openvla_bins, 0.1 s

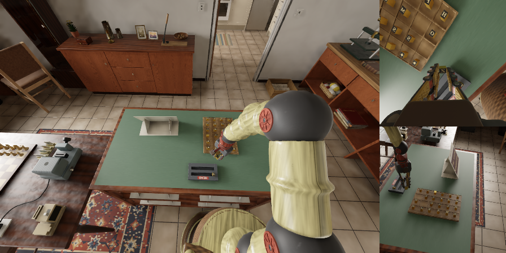R 182 190 918, -3 54 84, 57 70 -42, 19. Base. Camera 941, 0 -59 -80

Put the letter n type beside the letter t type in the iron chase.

120 141 118 130 144 152 27 128 128 128
